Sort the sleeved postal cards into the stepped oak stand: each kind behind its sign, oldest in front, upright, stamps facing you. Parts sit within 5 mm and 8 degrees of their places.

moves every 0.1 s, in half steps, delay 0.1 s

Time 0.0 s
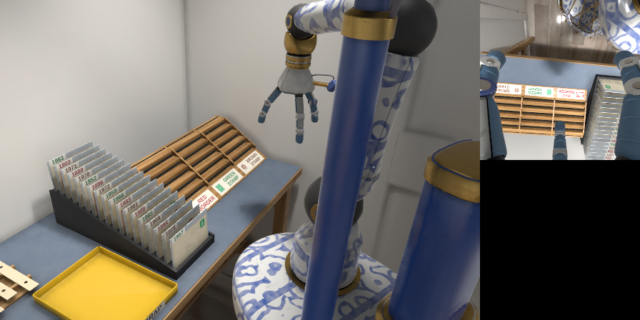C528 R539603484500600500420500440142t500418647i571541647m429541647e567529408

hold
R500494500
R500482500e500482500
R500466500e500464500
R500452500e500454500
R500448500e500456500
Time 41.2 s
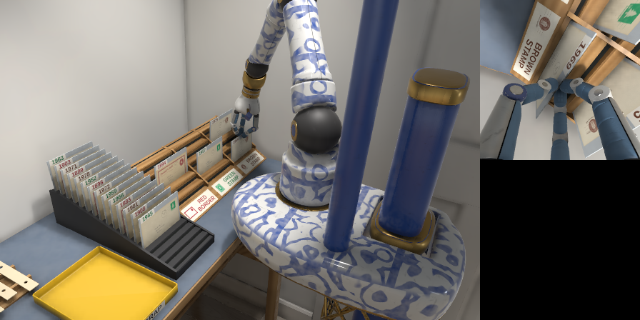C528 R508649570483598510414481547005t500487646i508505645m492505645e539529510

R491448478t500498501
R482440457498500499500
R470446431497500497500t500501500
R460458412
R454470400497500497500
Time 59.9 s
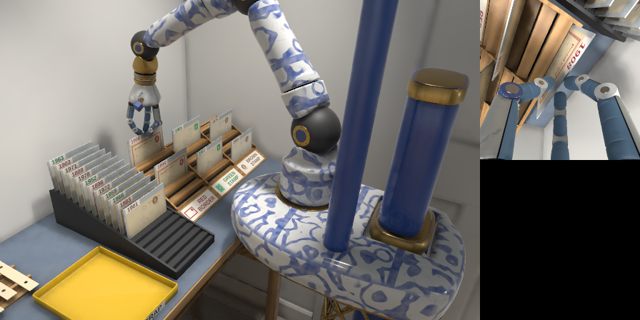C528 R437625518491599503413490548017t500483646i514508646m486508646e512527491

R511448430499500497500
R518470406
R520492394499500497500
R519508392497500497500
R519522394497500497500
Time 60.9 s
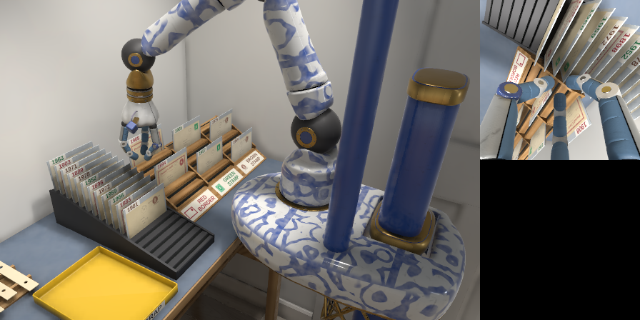C528 R445624472494600502413494548019t500483646i515509647m485509647e517517471

R510564444
R506556466499498497500
R502534488
hold
hold
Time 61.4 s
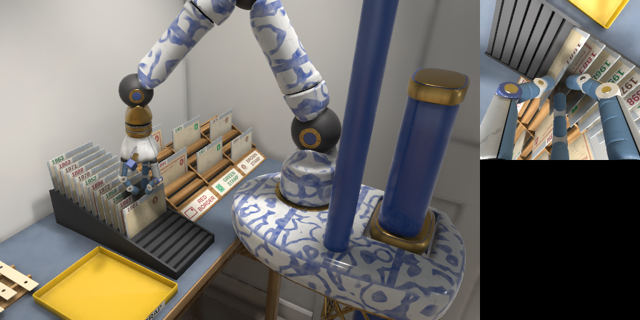C528 R448639459497600501412497548019t500483646i515509647m485509647e509521470

hold
hold
R501514503
R501526503t500502500i498499500m502499500
R504528501t500502499i496497498m504498498
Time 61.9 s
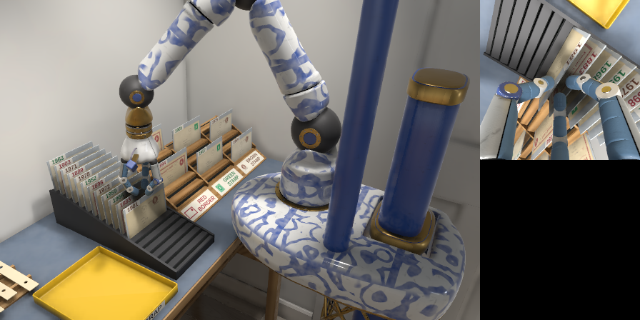C528 R448640459497600501412497548019t500483646i515509647m485509647e508522470

R507522498t500501500i498499500m502499500
R508516496t500504500i496497500m504498500
R506512496t500503501
R505508498t500504500i496498500m504498500
R504502500t500504500i495498500m504498500
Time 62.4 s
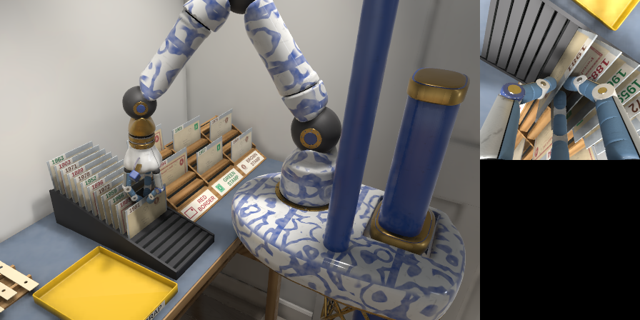C528 R449646458497600501412497548010t500487646i511506647m489506646e505523470

R503498499t500505500i495498500m504498500
R500496500t500499500i495497500m504498500
R500490500t500501499i498498498m502498499
R500484500t500505497i494496496m505496496
R503468499t500509496i491494493m509495494
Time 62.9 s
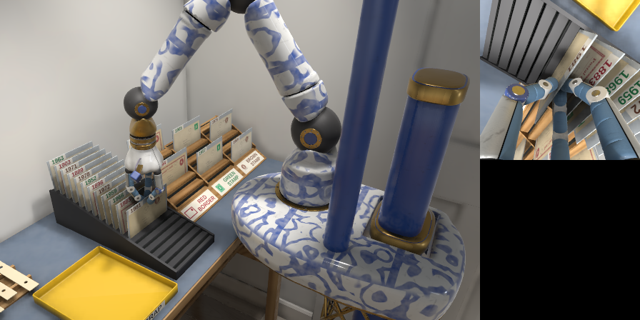C528 R450645458497600501412497548003t500488647i507504648m492505647e506523470

R506450502t500509495i490494493m510494493
R516430519t500509496i490494493
R530420539
R541422562501500498500
R545432579
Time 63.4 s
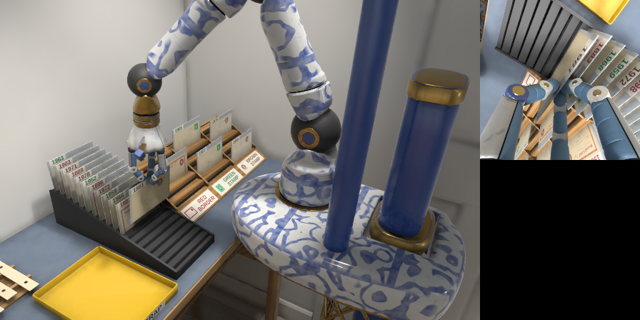C528 R453631462496600501412496548000t500490646i506504646m494504645e518517468

R543444591
R540450598501500496500
R532456604
R526460608
R518464611
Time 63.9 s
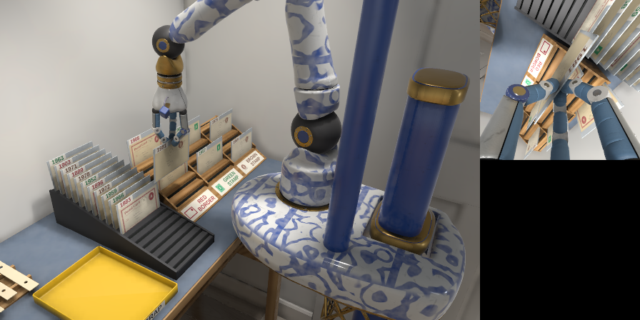C528 R463616486498600502412497547000t500490646i506504646m494504645e533512467

R514466612503502497500
R508470614
R507472614e488512549
R504476615501500498500
R504478615
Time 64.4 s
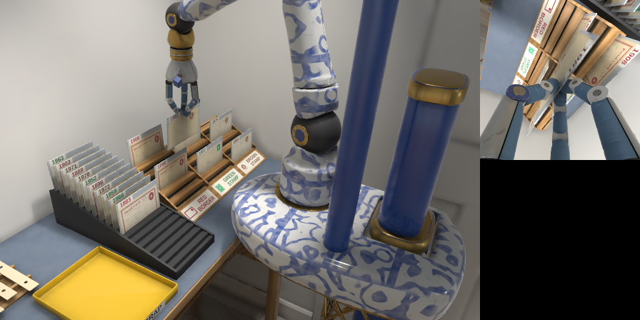C528 R466607515499600502412498548000t500490646i506504646m494504645e532514475

R501482616503500499500
R502486614
R503492617503500499500
R505496617503500497500
R508504616
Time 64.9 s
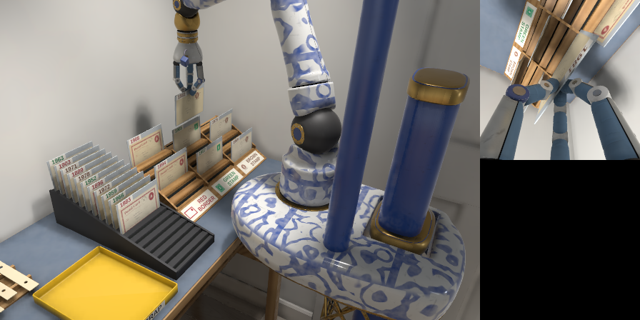C528 R467603545500600502412499548000t500490646i506504646m494504645e526521491

R511514613
R519528610
R525540603503500499500
R528556590
R528566573
